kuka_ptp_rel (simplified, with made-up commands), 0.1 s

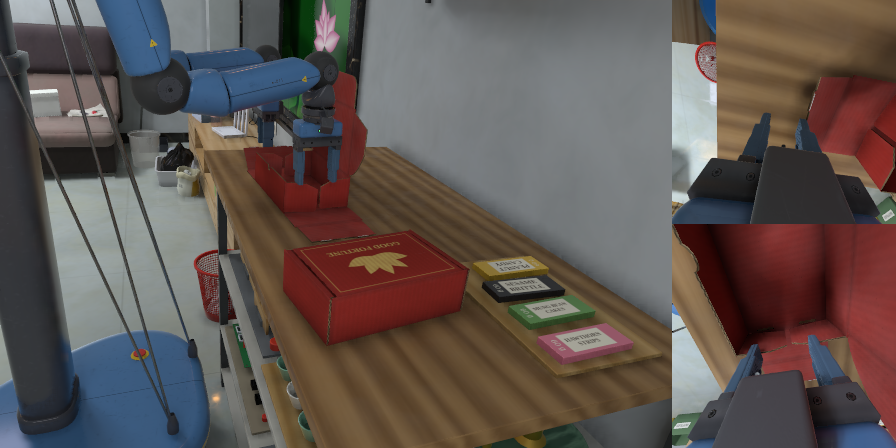R joints -15 9 91 -1 -100 -79, 481 -114 81, 2 -1 -100, 100 6 1, 67. L joints 10 6 91 -1 -97 -7, 463 287 57, 0 1 -100, 6 -100 -1, 38. Torso joints 751. Base. Camera 129 -1120 431, 35 85 -39, 94 -35 7

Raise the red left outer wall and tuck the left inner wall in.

R: PTP_REL {A1 -0.06, A2 -0.01, A3 0.04, A4 -0.03, A5 -0.02, A6 0.06}
R: GRIP(65.6)
L: PTP_REL {A1 1.00, A2 0.06, A3 -0.55, A4 0.03, A5 0.49, A6 -1.00}
L: GRIP(40.0)
